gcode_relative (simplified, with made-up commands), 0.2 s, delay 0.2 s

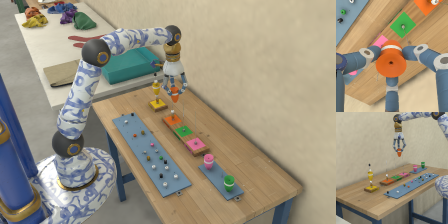R 550 -60 270, 0 0 -100, 100 -7 0, 31, tips 0 -24 146, 20 12 146, -20 12 146. Base. Camera -287 -910 979, 56 60 -57, 71 -71 -5

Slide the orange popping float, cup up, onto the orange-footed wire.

G91 G1 X29.2 Y32.9 Z5.1 A-0.1 B0.0 C-0.9 S16.1
